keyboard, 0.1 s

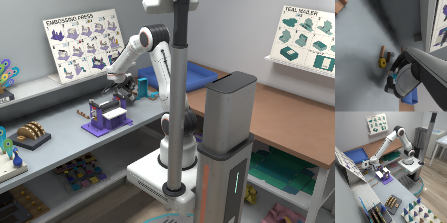R -177 868 1835, 51 83 22, -39 0 92, 7, tips 24 45 154, 25 86 156, 9 62 97, -14 57 87, -30 57 78. Base. Camera 889, 1 46 89, 100 -2 0

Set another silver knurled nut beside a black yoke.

> a1 r18 s13 e1 x7 thumb 0 1 0 middle 0 0 -2 ring 0 0 -1 little 0 0 -1
